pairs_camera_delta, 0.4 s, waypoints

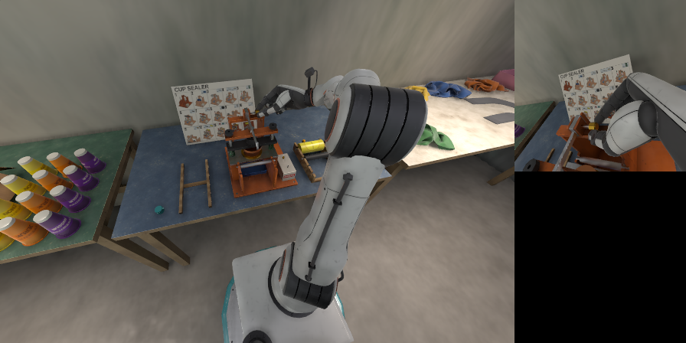R 12 -254 724, -83 48 27, -22 -74 63, 4, tips 21 48 176, 22 83 178, 10 63 93, -14 60 83, -31 58 75. Base. Head -15 50. Camera 658, 0 -64 -77

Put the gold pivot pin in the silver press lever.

position x=-8 y=+1 z=-1 grip=-4 thumb thumb_x=+0 thumb_y=+4 thumb_z=-1 index index_x=+0 index_y=-4 index_z=-1 middle middle_x=+0 middle_y=+0 middle_z=+0 ring ring_x=+0 ring_y=+1 ring_z=-1 little little_x=+0 little_y=+0 little_z=+0 | base forward=+0 left=+0 turn_left=+0.0 | head pan=+0.1 tilt=-0.1
